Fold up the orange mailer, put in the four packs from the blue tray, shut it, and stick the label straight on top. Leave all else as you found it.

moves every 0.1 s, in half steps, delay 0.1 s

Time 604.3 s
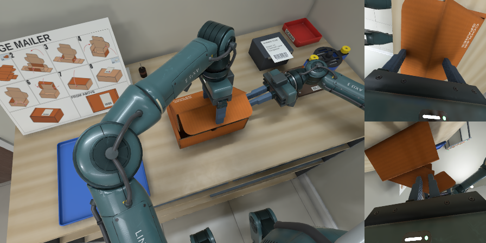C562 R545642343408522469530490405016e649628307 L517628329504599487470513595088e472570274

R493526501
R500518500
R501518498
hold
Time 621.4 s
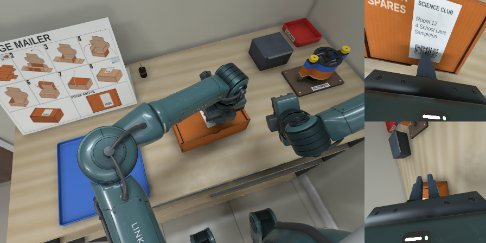C562 R562629328513571569527565429013e622561308 L523648329498600506593500536000e469580277

L500476500
hold
hold
R502502501501500498500
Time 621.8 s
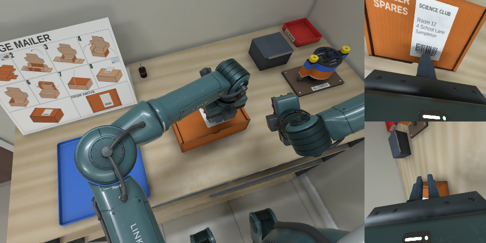C562 R562629328512571569527565429013e622561308 L523645329497600507593500536000e469579277

R502502501501500498527 L498492499500502500540
L479458494
L454426486e464462462
L423426471499500497500e440464446
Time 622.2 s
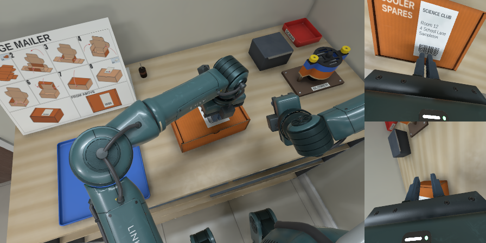C562 R562628328511571569527565429035e623561308 L518637328497600507593501536016e465575273

L398450464e423480435
L386466463
L384470462
L386470463
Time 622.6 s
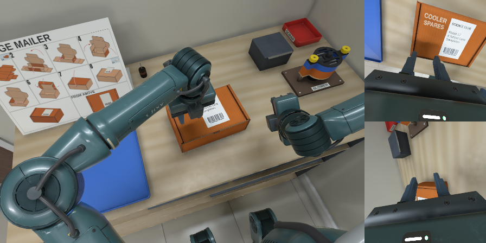C562 R562629329513571569528564429040e622561308 L498629322498600507593500536040e453572263

L394472464
L434482478e470498456
L475494492
hold
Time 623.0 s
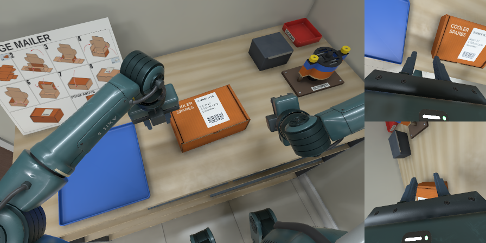C562 R562629328513571569528565429040e622561308 L479624316498600507594500535040e441573249

hold
hold
hold
hold
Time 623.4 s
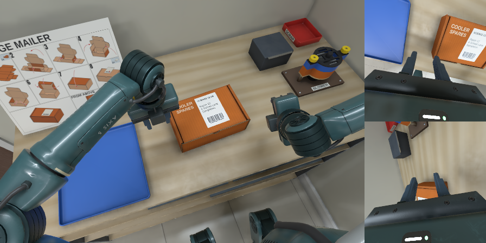C562 R562629328513571569528565429040e622561308 L480624316497600507593500536040e441573249

hold
hold
hold
hold
